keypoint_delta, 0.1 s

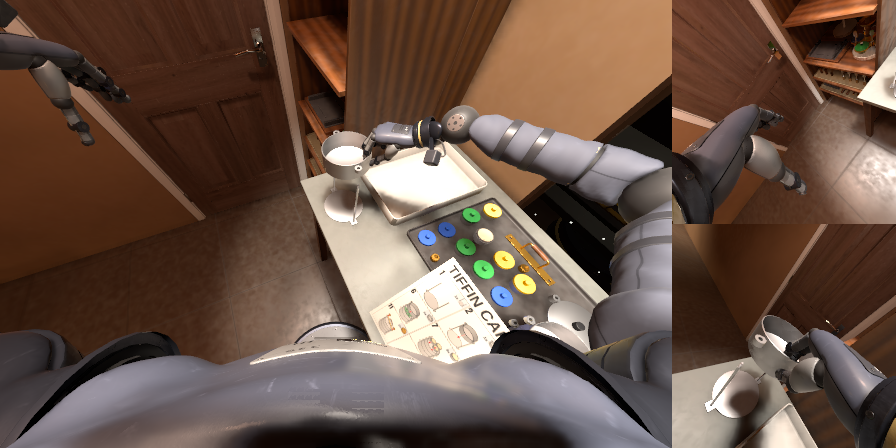R 95 441 458, -33 94 10, -84 -34 42, 0, tips 15 43 123, 24 53 125, 7 53 125, -10 43 56, -22 41 51. L -403 241 360, 0 100 0, 1 0 -100, 96, tips 15 12 123, 21 -106 124, 4 -106 125, -13 -107 122, -28 -104 102. Base. Camera 1483, 0 86 51, 100 0 0

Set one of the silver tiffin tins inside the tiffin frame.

R507509501486497499486495496t506536478i494480490m497480486r500500500l500500500 L500500500 B500500500
